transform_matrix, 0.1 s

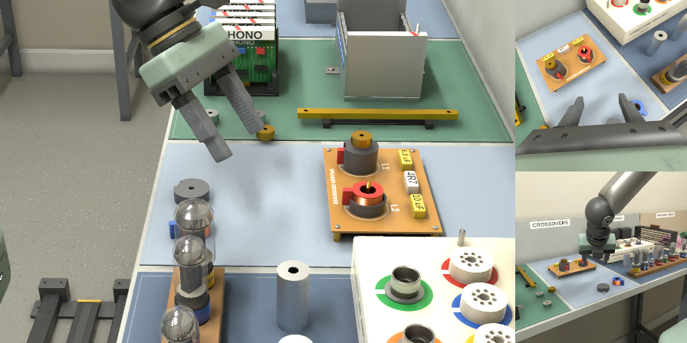R 417 189 88, 53 -29 -80, -48 -88 -1, 62. Camera 457 -603 531, -2 85 -53, 100 2 0
matrix: 0.699 -0.479 0.532 0.417 -0.385 -0.878 -0.285 0.189 0.603 -0.005 -0.797 0.088; gripper: 0.062

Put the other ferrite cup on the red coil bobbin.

matrix: 0.659 -0.568 0.493 0.368 -0.453 -0.823 -0.343 0.200 0.600 0.003 -0.800 0.076
